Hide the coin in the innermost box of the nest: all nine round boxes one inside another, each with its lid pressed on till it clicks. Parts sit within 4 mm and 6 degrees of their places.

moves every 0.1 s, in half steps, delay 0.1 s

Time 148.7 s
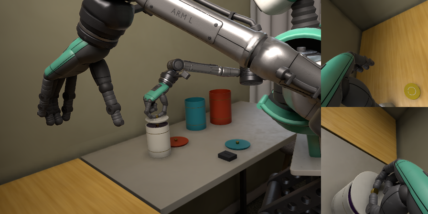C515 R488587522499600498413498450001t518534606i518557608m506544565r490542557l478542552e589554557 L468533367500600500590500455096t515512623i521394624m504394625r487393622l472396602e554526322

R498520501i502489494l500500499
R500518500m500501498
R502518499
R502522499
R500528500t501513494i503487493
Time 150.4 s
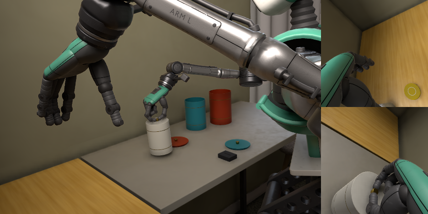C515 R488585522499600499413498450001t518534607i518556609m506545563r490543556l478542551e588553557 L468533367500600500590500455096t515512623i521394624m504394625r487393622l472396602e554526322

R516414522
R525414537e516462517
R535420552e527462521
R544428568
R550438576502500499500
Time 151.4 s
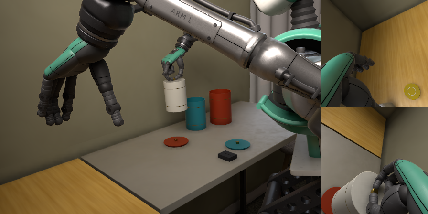C515 R510553557498600499413498450001t518535607i519557609m506545563r490543556l478542551e606540565 L468533367500600500590500455096t515512623i521394624m504394625r487393622l472396602e554527322

R558464590e537478506
R557466589500500500500e528482503
R554466586e518486501
R548478577500500500500e513490501
R542488567e513488501
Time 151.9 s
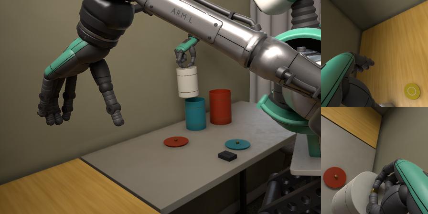C515 R525546581497600498413497451001t518535607i519557609m506545563r490543556l478542551e613536566 L468533367500600500590500455096t515512623i521394624m504394625r487393622l472396602e554526322

R533504556500500500500
R525512544
R516518528
R510516513
R503508503
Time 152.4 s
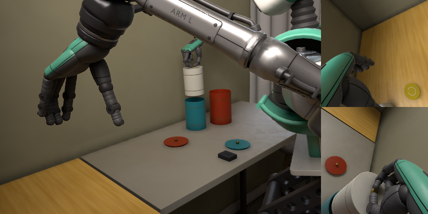C515 R531550591497600498413496451001t518535607i519557609m506545563r490543556l478542551e616536566 L468533367500600500590500455096t515512623i521394624m504394625r487393622l472396602e554526322

hold
hold
hold
hold
Rt503521486i505478482
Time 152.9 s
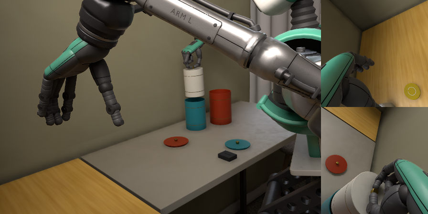C515 R531550591497600498413497451001t518535607i519557609m506545563r490543556l478542551e616536566 L468533367500600500590500455096t515512623i521394624m504394625r487393622l472396602e554526322

R501494497
hold
hold
hold
hold
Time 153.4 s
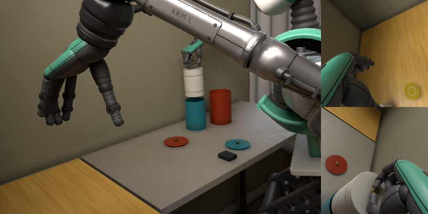C515 R531550591497600498413497451001t518535607i519557609m506545563r490543556l478542551e616536566 L468533367500600500590499455096t515512623i521394624m504394625r487393622l472396602e554526322

R501504502499500503500
R501512502
R501516502
R500514500
R502514499
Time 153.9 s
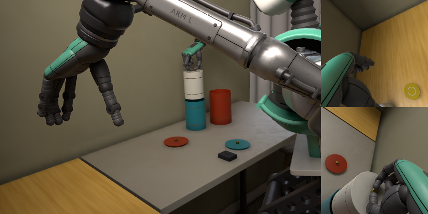C515 R531554592496600498413495450001t518535607i519557609m506545563r490543556l478542551e617537566 L468533367500600500590499455096t515512623i521394624m504394625r487393622l472396602e554526322

R502518499
R502528499
R500538500
R499550498
R499554498
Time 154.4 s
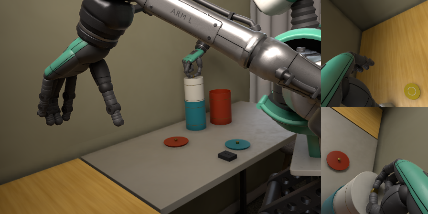C515 R531564592496600498413495451001t518535607i519557609m506545563r490543556l478542551e620539566 L468533367500600500590500455096t515512623i521394624m504394625r487393622l472396602e554526322

R502556499
R502556499
R502556499
R500556500
R500554500
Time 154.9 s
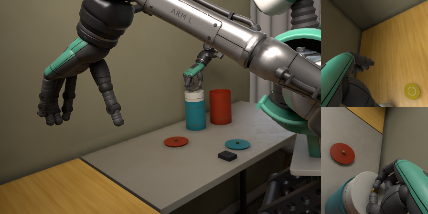C515 R531580592496600498413495450001t518535607i519557609m506545563r490543556l478542551e623543565 L468533367500600500590500455096t515512623i521394624m504394625r487393622l472396602e554526322

R499552498
R499538498
R500522500
R500508500
hold
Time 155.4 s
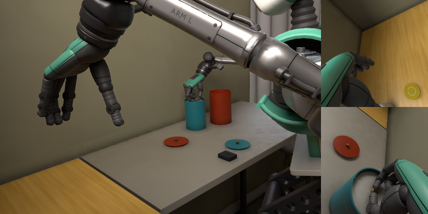C515 R531590592496600498413495451001t518535607i519557609m506545563r490543556l478542551e623546565 L468533367500600500590500455096t515512623i521394624m504394625r487393622l472396602e554526322

hold
R502498499500500500500
hold
R502502499t502516491i504482487
Rt500506497i501493496
R502498499t500499500i500500501
R500492500t500499500i500501500
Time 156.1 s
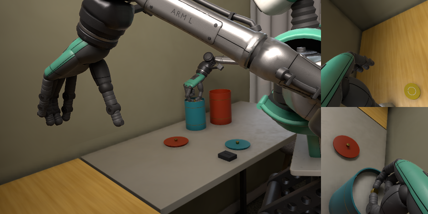C515 R531590591496600498413495451003t518534607i518557609m506545563r490543556l478542551e623546565 L468533367500600500590500455096t515512623i521394624m504394625r487393622l472396602e554526322

R500482500t500498500i500502500
R500472500t500497500i500502499e503488501
R502470499t500496500i499505499m500499502r500499501l500499501e502484504
R502480499t500499500m500499505r501497503
Rm500500506r500498506l501498505
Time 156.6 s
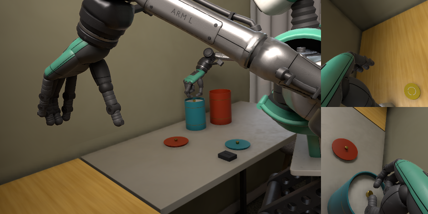C515 R531584591496600498413495450009t518530607i518562608m506544565r490541557l478541552e624543565 L468533367500600500590500455096t515512623i521394624m504394625r487393622l472396602e554527322

Rm500500506r500499504l501499504
Rm500500505r500500503
Rm500499504r500500502l501500502
Rm500499503r500500502
Ri500499499m500500502r500500502l500500502
R498500501r500500502l500500502
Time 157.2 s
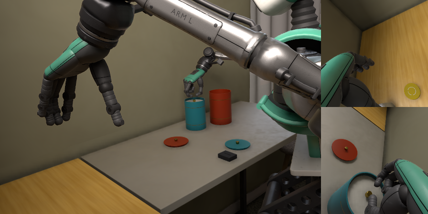C515 R531584591496600498413495451008t518531607i518563608m506543573r490540563l479539557e624543565 L468533367500600500590500455096t515512623i521394624m504394625r487393622l472396602e554527322

Rr500500502
R500500500r500500502l500500502
hold
hold
R502484499500498500500t499496500i499505500
R504472494500494500500l501500500
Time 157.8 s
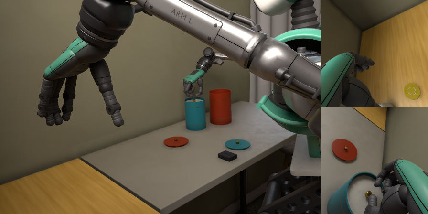C515 R531583592496600498414495450009t518530607i518564608m506544574r490540566l478539560e623543565 L468533367500600500590500455096t515512623i521394624m504394625r487393622l472396602e554527322

R510468478500490500500
R518474462500488500500i500501500
R528490443500484500500t500499500
R533510425499478498500
R537526414499476498500
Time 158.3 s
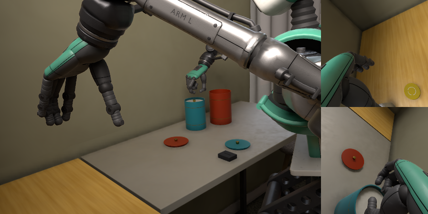C515 R536579580496600498421496439014t517526607i517568608m506544574r490540566l479539560e631540564 L468533367500600500590500455096t515512623i521394624m504394625r487393622l472396602e554527322

R539534414499474498500
R543542417499474498500
R542546419498476501500
R542548421498476501500
R545550422499476498500
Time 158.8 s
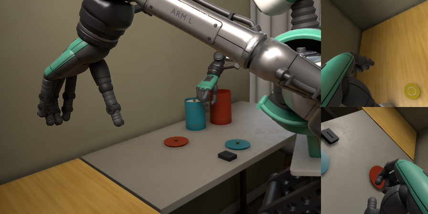C515 R547590557497600497437496422014t517526607i517568608m506544574r490540566l479539560e642533562 L468533367500600500590500455096t515512623i521394624m504394625r487393622l472396602e553527322

R545552422499476498500
R543552423498478501500
R544552425498478501500
R545552427500478500500
R541552428500478500500
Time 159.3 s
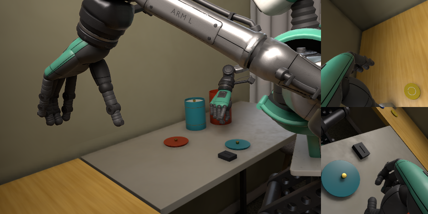C515 R559604537498600497455496411015t517526607i517568608m506544574r490540566l479539560e647528560 L468533367500600500590500455096t515512623i521394624m504394625r487393622l472396602e554527322

R538548436499480498500
R527538451499486498500
R518526471500492500500
R509514485
hold
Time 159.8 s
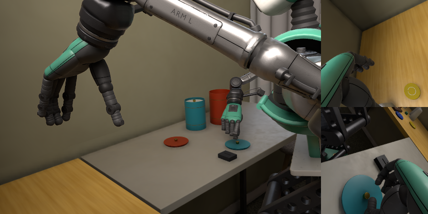C515 R566613525499600497465496406015t517526607i517568608m506544574r490540566l479539560e646530560 L468533367500600500590500455096t515512623i521394624m504394625r487393622l472396602e554527322

hold
hold
R500514504500498500500t500505500i500495500
R499528509
R501532508i501495500
R502524504i501495500
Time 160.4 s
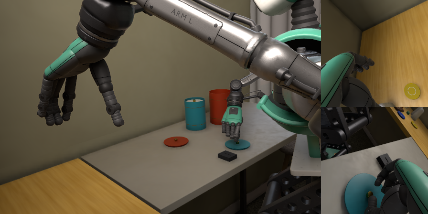C515 R566617526499600496466496406008t517530607i518564608m506544574r490540566l479539560e645532561 L468533367500600500590500455096t515512623i521394624m504394625r487393622l472396602e554527322

R500516500t500501500i500495500
R499508498t500502500i500495500
R500504500t500503500i500497500
Rt500504500i500501500
Rt500501499i500498499
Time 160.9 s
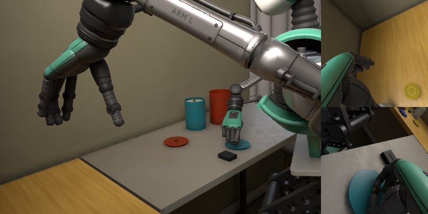C515 R566620526499600496466496406003t517533606i518559608m506544574r490540566l479539560e645533561 L468533367500600500590500455096t515512623i521394624m504394625r487393622l472396602e554527322

Rt501503498i501495497m500500498r500500498l500500498
R500500500t501506497i502491496m500500497r500500497
R500496500m500500497r500500497l501500497
R497484503t501506498m500500497r500500497
R493470509t501507497m500500497r500500497l501500498
R484454524m500500497r500500497l500500498
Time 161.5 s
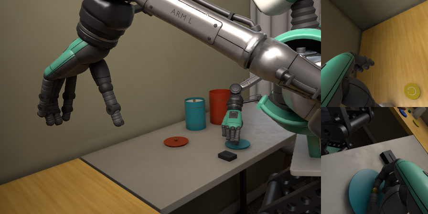C515 R566618527499600496466496406002t518534606i519557607m507544570r490540562l479539556e645532561 L468533367500600500590500455096t515512623i521394624m504394625r487393622l472396602e554527322

R473442540
R464434552m500500497r500500497l500500498
R461430560500504500500
R460432565500508500500m500500497r500501498l500501498
R461434567500512500500
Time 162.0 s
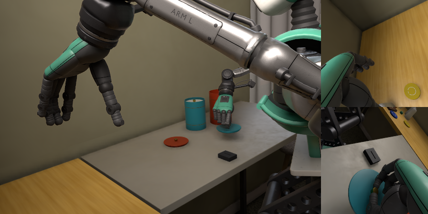C515 R557601540498600496464496407002t518534606i519557608m507544565r490540558l479540553e643533562 L468533367500600500590500455096t515512623i521394624m504394625r487393622l472396602e554527322

R460436569500516500500
R462436573500520500500m500501498r499501499l500501499
R464438574500524500500
R465440576500526500500
R463444577502528499500r500501499l500501499e466512508
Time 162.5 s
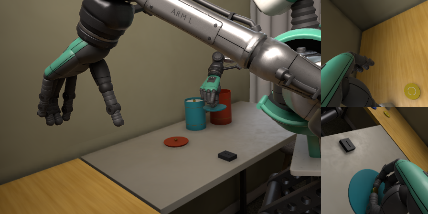C515 R547585559498600496448496415002t518534606i519557608m507545562r490541557l478541552e637537563 L468533367500600500590500455096t515512623i521394624m504394625r487393622l472396602e554527322

R462450579502528499500e462512508
R460460585500528500500e453518507
R459476587500526500500e444522507
R458494585503522501500e440518506
R461512576503518501500e442514503
